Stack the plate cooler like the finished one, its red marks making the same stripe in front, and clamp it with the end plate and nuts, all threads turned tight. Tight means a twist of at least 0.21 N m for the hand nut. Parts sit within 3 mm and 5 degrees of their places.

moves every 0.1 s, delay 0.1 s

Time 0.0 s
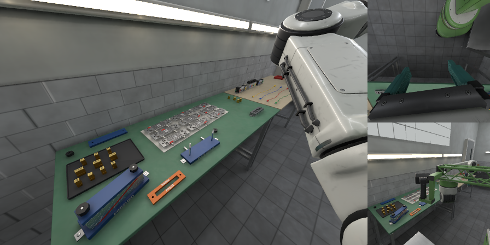C532 R643531314500600500439500421094e565492334 E448532

hold
E505510
E516535
E531568
E542595
E547605
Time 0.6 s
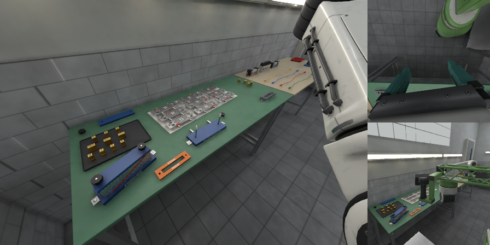C542 R649527305500600500433500426094e574488331 E452543

E542594
E530565
hold
hold
hold
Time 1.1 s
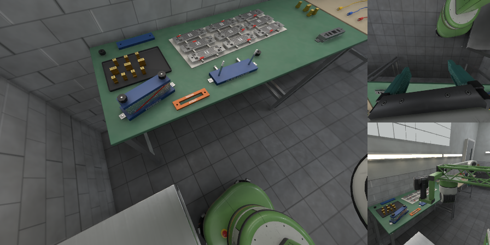C565 R660521285500600500421500439094e590482324 E463565

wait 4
R500498500
R500494500e500494500
R500488500e500488500
R500482500e500482500
R500478500e500479500
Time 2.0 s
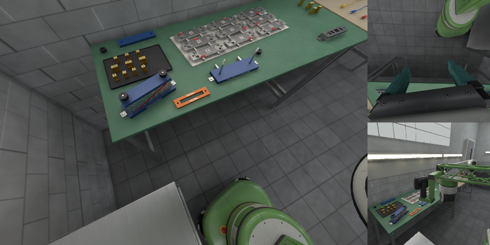C565 R660520285500600500420500440094e590482324 E463566

R500473499e500476499
R500474499e500477499
R500477500e500478499
R500481500e500480500
R500480500e500480500
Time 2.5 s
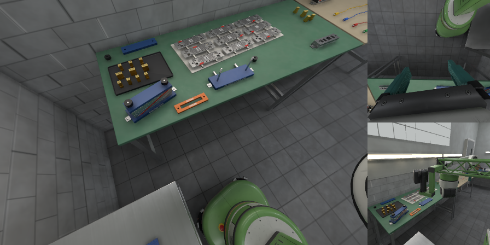C565 R660519285500600500420500440094e591481324 E463566

R500480500e500481501
R500479500e500479500
R500480500e500480500
R500481500e500481500
R500480500e500481500
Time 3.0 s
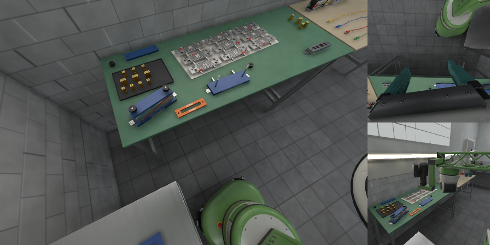C565 R660519285500600500420500440094e590481324 E463566

R500480500e500480500
R500480500e500480500
R500481500e500481501
R500480500e500480500
R500480499e500480500
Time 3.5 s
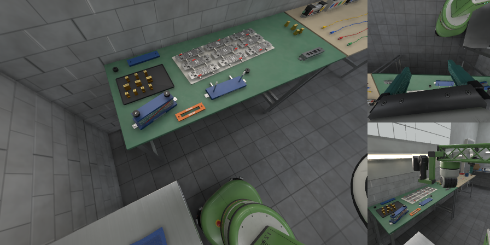C565 R660519285500600500420500440094e591481324 E463566

R500480500e500480500
R500479500e500479500
R500480500e500479500
R500483500e500481501
R500489500e500486502
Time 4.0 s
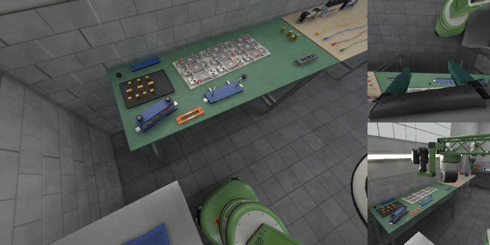C565 R660519285500600500420500440094e590481324 E463566

R500495500
hold
hold
R500498499
hold
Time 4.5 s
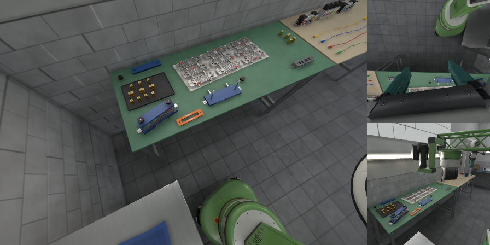C565 R660521285500600500420500440094e591482324 E463566

hold
B501499500
B503495499
B506488496
B510481494
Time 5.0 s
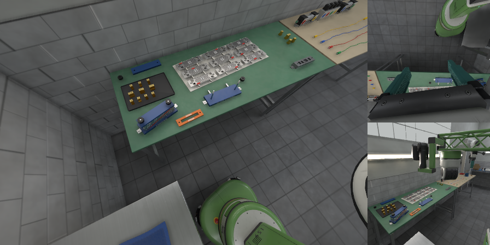C565 R660521285500600500420500440094e591482324 E463566

B514474493
B518468491
B521462489
B523456488
B525451487
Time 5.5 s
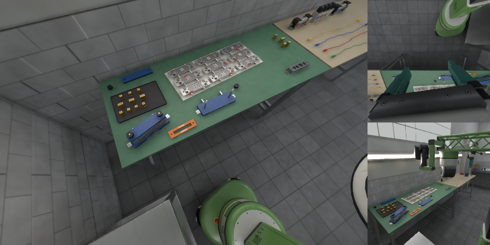C565 R660521285500600500420500440094e591482324 E463566

B528448485
B530444484
B531441484
B532440483
B533439482
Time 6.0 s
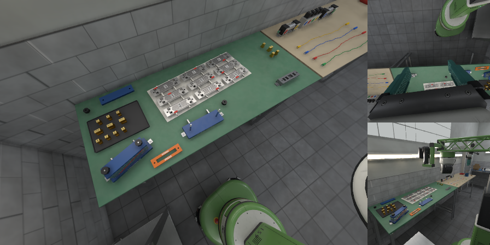C565 R660521285500600500420500440094e591482324 E463566

B533438483
B532439483
B531441483
B530443484
B529446485
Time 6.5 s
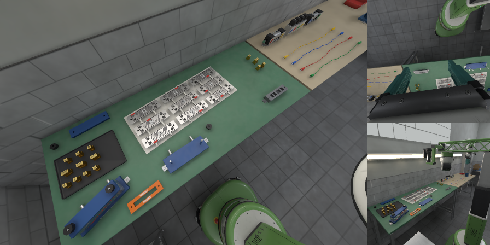C565 R660521285500600500420500440094e591482324 E463566

B527450486
B524455487
B521461489
B518466490
B515472492
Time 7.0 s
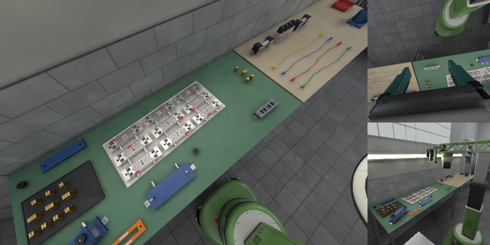C565 R660521285500600500420500440094e590482324 E463566

B511479494
B508486496
B504493498
hold
hold
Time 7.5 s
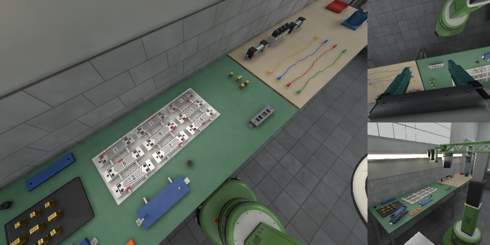C565 R660521285500600500420500440094e591482324 E463566

hold
hold
hold
R494504502500502500476
R485510506500504500500
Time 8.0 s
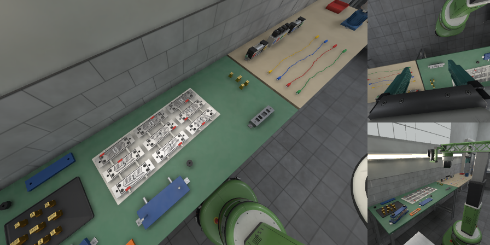C565 R660521285500600500420500440094e591482324 E463566

R471520512500508500500
R459529517500512500500
R448538521500514500500
R443543522500516500500
R440546524500517501500e436538518
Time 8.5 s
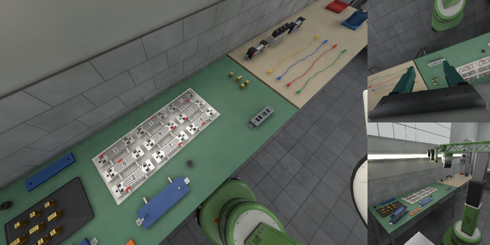C565 R641535293501600500410501456070e574492333 E463566

R440547524500517501500e432537511
R440547524500517501500
R440547524500517501500
R440547524500517501500
R440547523500517500500
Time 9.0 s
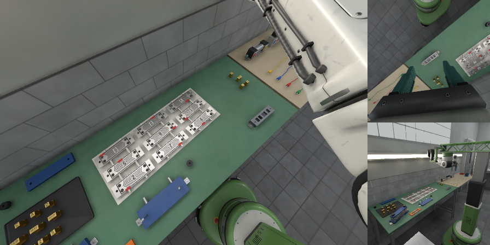C565 R609560306500600500401500486070e538513338 E463566

R440547523500517500500e423535467
R440547524500517501500e425530459
R440547524500517501500e431525452
R440547524500517501500e439521448
R440546524500517500500e446516445
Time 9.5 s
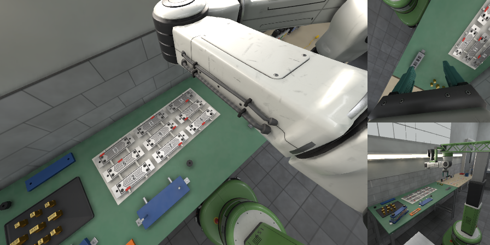C565 R578586318500600500401500517070e498532319 E463566

R440546524501518500500e456512446
R440547524501518500500e465509450
R440547524501517501500e473507456
R440547524500517501500e480507463
R440546524500518500500e486507469
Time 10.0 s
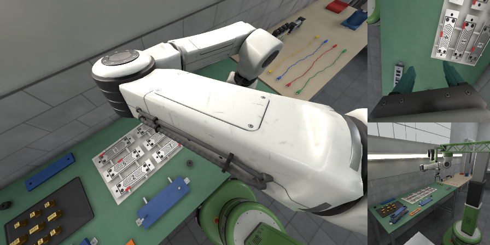C565 R546611331500600500411500546070e476538292 E463566

R440546524500518500500e490508475
R441545523501517500500e495511482
R449541521501515500500e498511489
R458533517501512500500
R473523511501508501500
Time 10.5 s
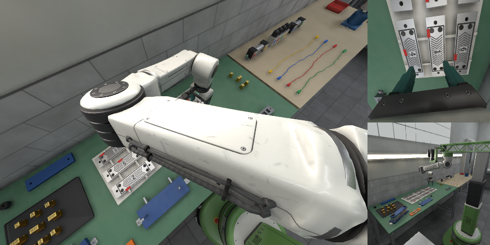C565 R516634342501600500428501570070e472543280 E463566

R485513507501505501500
R495506503
hold
R501499500500500500500
hold
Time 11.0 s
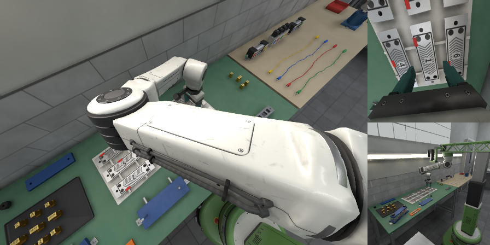C565 R510640345500600500433500574070e472546280 E463566

hold
hold
hold
R501499500
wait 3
R499503498
R498507496500499500500
R498513496
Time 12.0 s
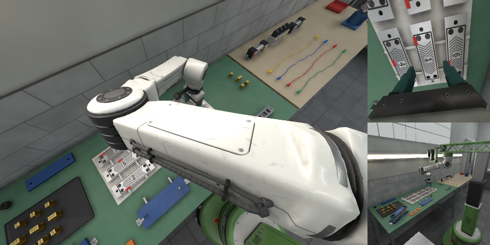C565 R510640345500600500433500574070e472547280 E463566

R499517498
R500520500
R500519500500500500474
R500515500
R500509500
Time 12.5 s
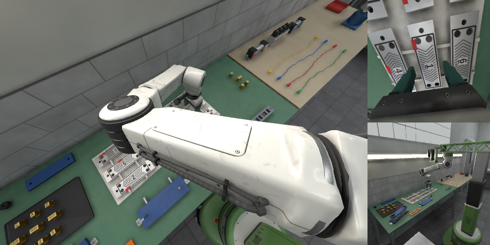C565 R510648344500600500432500573070e474552279 E463566

R500504500
hold
hold
hold
hold
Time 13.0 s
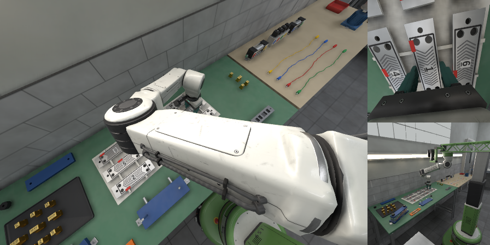C565 R510651344500600500432500573054e475554279 E463566

hold
R500493499e498494501
R499484498e494487499
R496471491e488479490
R492460480e483473479
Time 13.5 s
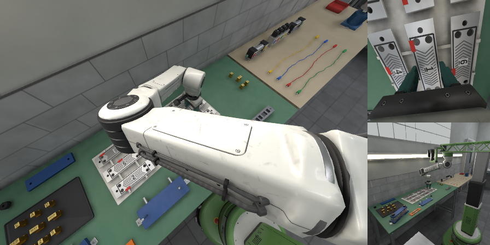C565 R510647343500600500432500573053e474551279 E463566

R486457466500501500500e480470465
R481462454e480470453
R478474446499502499500e483474444
R477486443e488479441
R476495441
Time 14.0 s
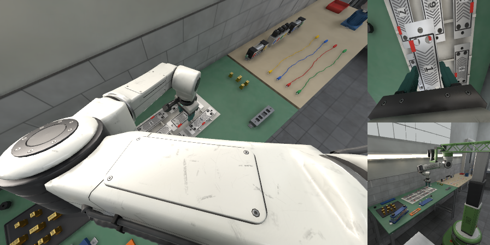C565 R501629321500600500434500575053e464537259 E463566

R476499441500501500500e501496430
R476500441500502500500e509505425
R477500441e516507425
R476500441499501500500e522505426
R476500442500502500500e527501431
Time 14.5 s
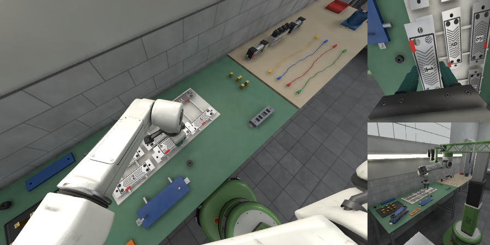C565 R488628290500600500435500576053e466534222 E463566

R476499442
R476499442500501501500
R475499441499501501500
R476500442499501500500
R478500447500501500500
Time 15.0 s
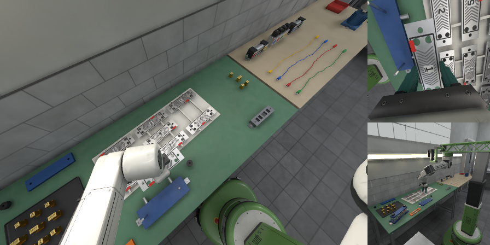C565 R475628260500600500437500578053e481529191 E463566

R481500454500501500500
R487499467
R492499480
R496499491
hold
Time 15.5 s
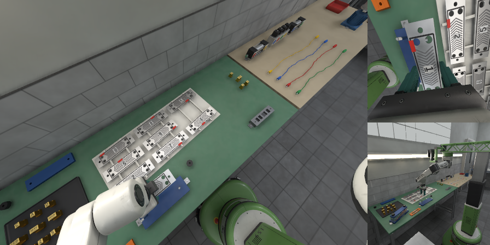C565 R468628241500600500438500579053e492523178 E463566

R500500500500501500500
hold
hold
hold
R505499496
R510499491e507494493
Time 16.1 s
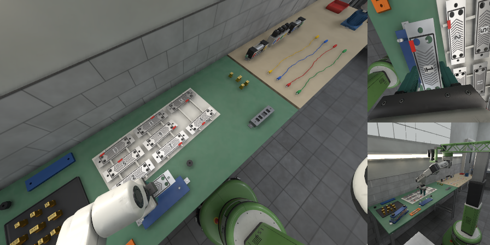C565 R468629241500600500439500579053e492523178 E463566

R518499484e513492489
R522500479
R520501481
R514502487500501500500
R507501494
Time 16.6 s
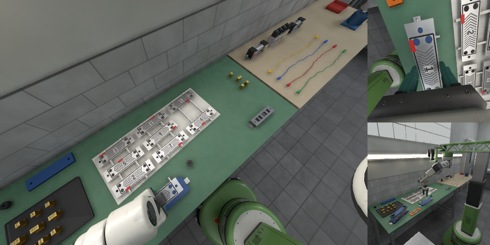C565 R476629233500600500439500579053e499520172 E463566

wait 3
R500500500
hold
R500500500
R499500500
hold
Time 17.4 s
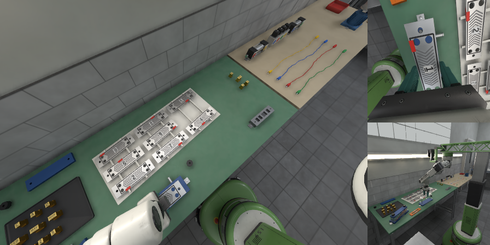C565 R478629232500600500440500580053e501520171 E463566

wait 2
R501501500
R501502500500499500500
R501504500
R500505500
R500505500
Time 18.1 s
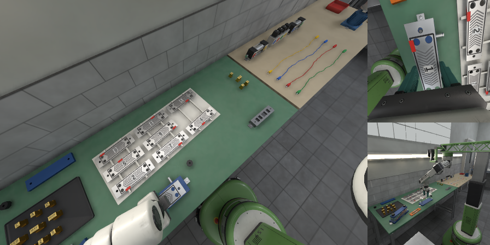C565 R478631232500600500439500579053e501521171 E463566

R500505500
R500505500
hold
hold
hold
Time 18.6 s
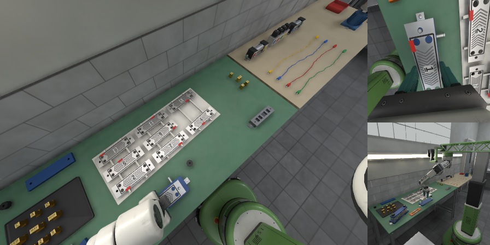C565 R478633232500600500439500579053e500523171 E463566

hold
hold
hold
R500498500
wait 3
R500501500
R501503500
R501505500
